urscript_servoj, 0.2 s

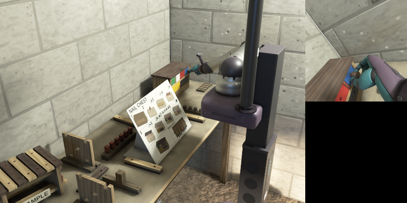R joints 85 90 55 67 -9 -17 14, 558 -571 142, 86 2 -50, 3 -100 0, 8, tips 15 30 124, 15 62 125, 7 45 63, -10 43 56, -22 41 51. Torso joints 823. Base. Camera -397 1360 930, 50 -75 -43, -84 -54 -3
servoj([1.4750, 1.5681, 0.9535, 1.1671, -0.1652, -0.3054, 0.2428])
rq_move(235)
set_thumb([0.015, 0.030, 0.124])
set_index([0.015, 0.062, 0.125])
set_middle([0.007, 0.045, 0.063])
set_ring([-0.010, 0.043, 0.056])
set_little([-0.022, 0.041, 0.051])
set_torso([0.823])
set_base([0.000, 0.000, 0.0000])

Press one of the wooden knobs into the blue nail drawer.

servoj([1.4629, 1.5685, 0.9506, 1.1565, -0.1587, -0.3048, 0.2434])
rq_move(255)
set_thumb([0.017, 0.047, 0.119])
set_index([0.018, 0.045, 0.120])
set_middle([0.006, 0.045, 0.063])
set_ring([-0.010, 0.044, 0.056])
set_little([-0.021, 0.041, 0.051])
set_base([0.000, 0.000, -0.0002])
